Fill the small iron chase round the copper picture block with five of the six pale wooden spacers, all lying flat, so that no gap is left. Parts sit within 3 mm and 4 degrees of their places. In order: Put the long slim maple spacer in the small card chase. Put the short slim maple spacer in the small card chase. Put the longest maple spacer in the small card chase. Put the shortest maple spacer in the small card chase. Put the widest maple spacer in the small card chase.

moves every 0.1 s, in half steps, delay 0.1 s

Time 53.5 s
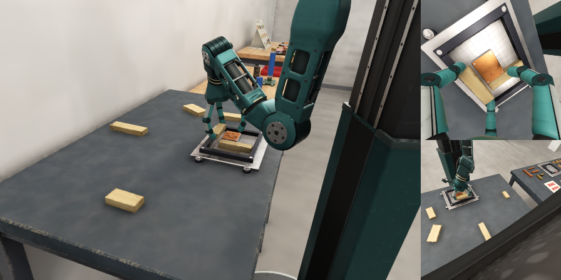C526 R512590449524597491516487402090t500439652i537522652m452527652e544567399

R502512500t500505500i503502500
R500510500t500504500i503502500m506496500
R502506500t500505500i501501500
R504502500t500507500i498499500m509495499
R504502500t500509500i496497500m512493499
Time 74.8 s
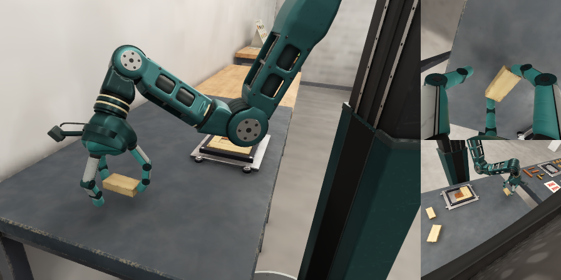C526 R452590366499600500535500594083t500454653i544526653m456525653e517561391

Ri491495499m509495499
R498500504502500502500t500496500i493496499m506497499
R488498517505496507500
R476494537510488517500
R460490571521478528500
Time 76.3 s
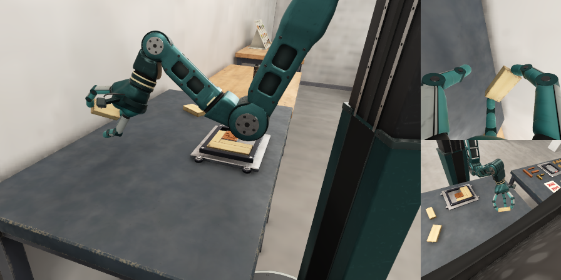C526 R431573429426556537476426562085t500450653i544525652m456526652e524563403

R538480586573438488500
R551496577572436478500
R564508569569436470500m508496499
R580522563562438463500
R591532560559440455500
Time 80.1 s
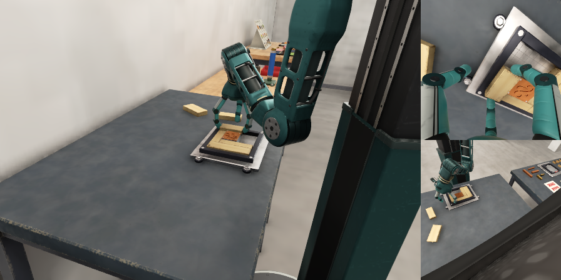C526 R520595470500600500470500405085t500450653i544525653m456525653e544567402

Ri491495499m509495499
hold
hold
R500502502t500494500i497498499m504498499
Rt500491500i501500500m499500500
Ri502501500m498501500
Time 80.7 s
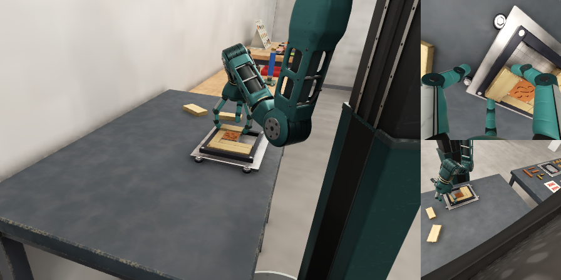C526 R520595470500600500470500405089t500444653i545526652m456526652e544567402

Ri502501500m497502501
Ri503502500m496502501
Ri503502500m495503501
Ri504502500m494503500
Rm494504500
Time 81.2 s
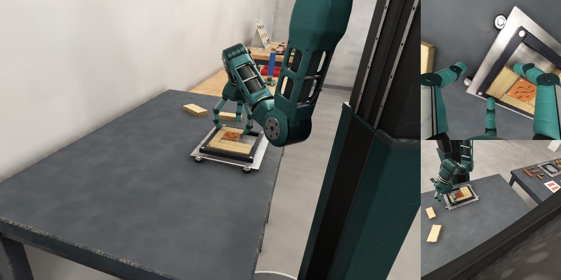C526 R520595470500600500470500405097t500441653i549528653m453527653e544567402

Rm494504500
R500500500m495503500
R500496500m495503500
R498488500
R498480502m501500500
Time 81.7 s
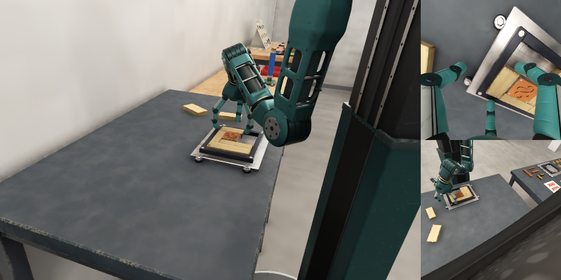C526 R520594470500600500470500405103t500441653i550529653m446531653e544567403

R500474500m502499500
R502472500
R500476500
R500482500
R500490500
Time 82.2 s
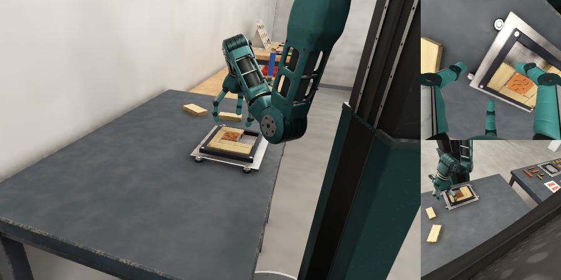C526 R520588470500600500470500405102t500441653i550529653m448530652e542566405

hold
R500498500
hold
hold
R487498514498496502500t500494500i505503500m496502500
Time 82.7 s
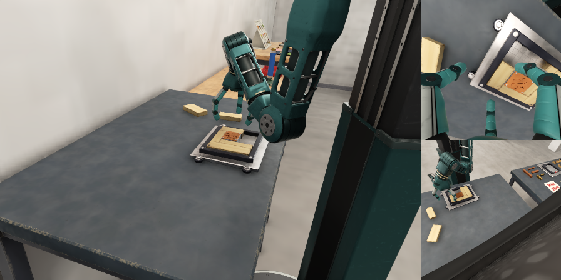C526 R520587471500600500470500405102t500441653i550529653m448530652e542566406

R473496531498490504500t500489500i510506500m491505500
R454492556495484507500t500485500i514508500m487508500
R436492574493478509500t500486500i515509500m485509500
R427494585493476511500t500489500
R427498587493476513500t500493500
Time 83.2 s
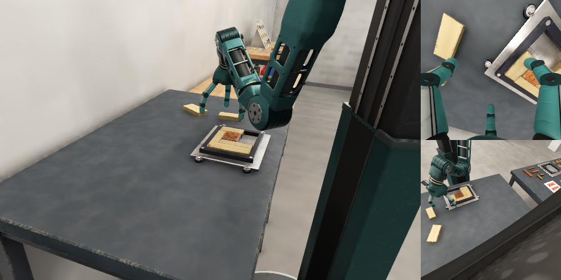C526 R507586485495600494485493401143t500421653i569540653m430540653e534562422

R427500585496476515500
R427504585496476515500
R427510585496476515500
R429512583498476514500
R438512574499478512500
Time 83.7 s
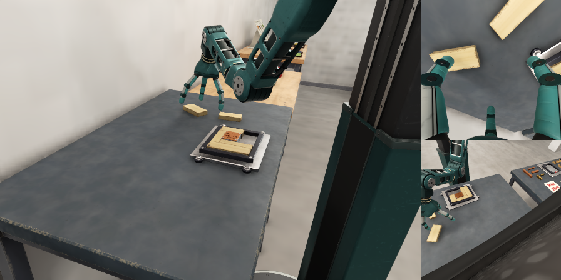C526 R487588507485598486509487401147t500418653i570541653m429541653e525549442

R449512560499482512500
R464510540501490510500
R480510522501494506500
R491506509
hold
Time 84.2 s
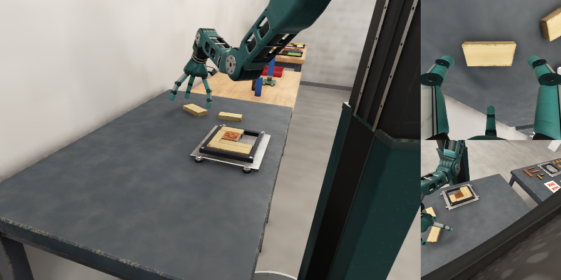C526 R478590517481597483519486403147t500418653i570541653m429541653e521541451

hold
hold
hold
R500522502t500506500i496498500m504497500
R498540502502500500500t500511500i491495500m509495500
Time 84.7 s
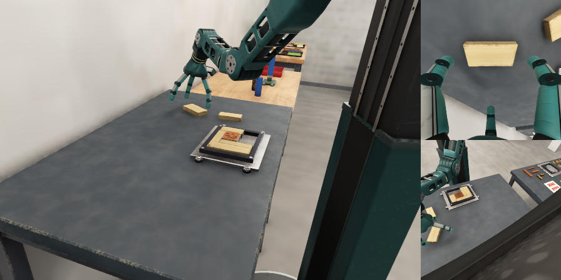C526 R478592517480597483519487403144t500419653i569540653m430540653e521541451

R500542502t500511500i491495500m510494500
R500530500t500508499i491495499m509495499
R500516500t500505500i491495500m509495500
Rt500505500i497498500m504498500
Rt500506500i503502500m504498500
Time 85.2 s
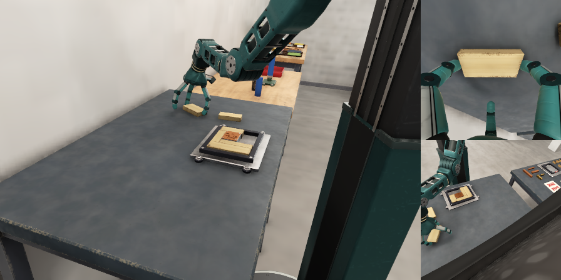C526 R478598518481597484519488403115t500433653i557533653m444532653e522541450

Rt500499501i494496501m506497501
Rt500502501i484491500m513493500
Rt500508501i477487499m517490499
Rt500512501i483491500m513492499
R500498500t500518500i481489499m512493498
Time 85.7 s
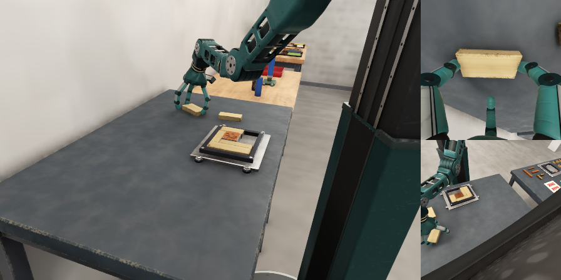C526 R478598518480597484519488403100t500431653i553530653m461523652e522541450

R500492500t500514500i486492500m503499500
R500482500t500511500i490493500m496502501
R500470500t500508500i492494500m492505501
R500460500t500507501i493495500m492505501
R500458500t500505501i493495500m494504500
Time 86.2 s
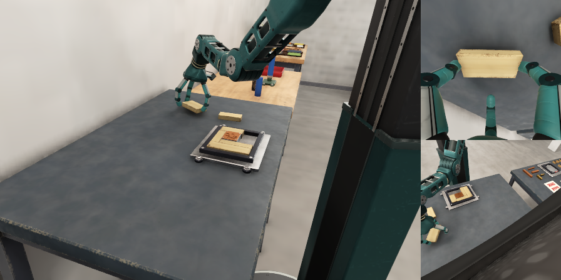C526 R478593518480597484519488403103t500432652i555531652m458524653e521541450

R500464500i494495500m495503500
R500478500t500504500i495495500
Ri495496500m497502500
Ri495496500
Ri495497501
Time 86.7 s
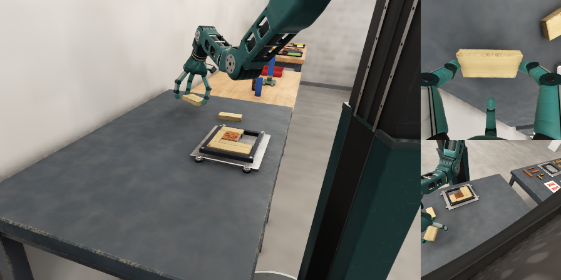C526 R478588518481597484519488403108t500432652i554531652m453527653e521540451

R502500498t500504501m499501500
R510498485500506500500i495497500
R524494465500514498500i495497500
R543492437502528498500
R559490415502538498500t500504500
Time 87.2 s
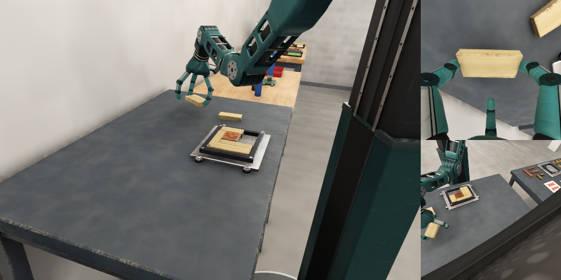C526 R483587511480597487508488401109t500431652i554531652m452528653e524548444

R567492402502542496500
R569494399500544496500
R569498399500544498500
R569502401500544498500
R569504401498542500500
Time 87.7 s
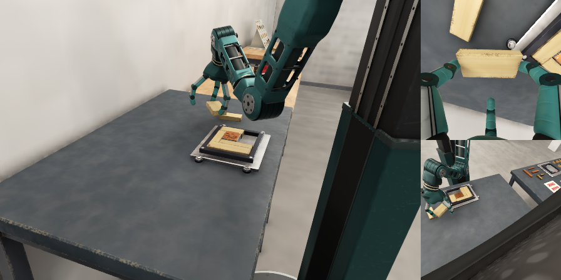C526 R501585485478597498469491405109t500431652i554531652m452528653e535562420

R567506402498542500500
R567508402498544500500
R567510404498542502500
R561510415498538502500
R550510430498532502500
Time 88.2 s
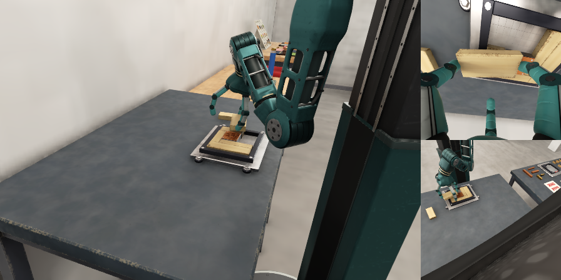C526 R519587461476597507436489424109t500431652i554531652m452528653e548567396

R533510452498522502500
R519510472498512500500
R509506487
hold
hold
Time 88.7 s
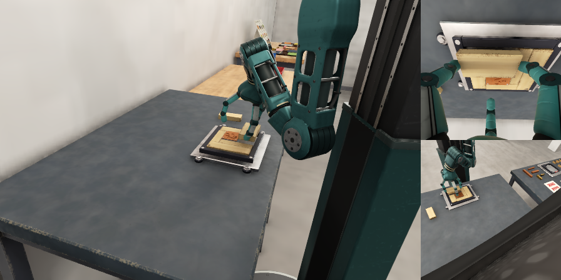C526 R524589454476597509428488431109t500431652i554531652m452528653e552566388

hold
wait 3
R500508500
R500514498
R500514498
R500508498
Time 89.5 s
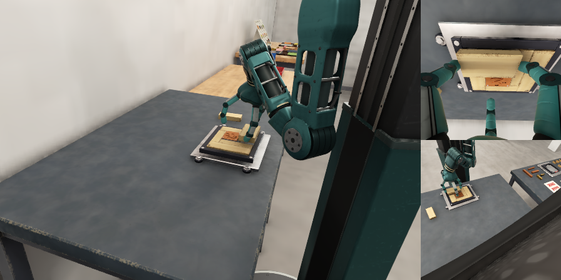C526 R524591453476597509428488431109t500431652i554531652m452528653e553566387

R498504498
R494502499
R494502499
hold
hold
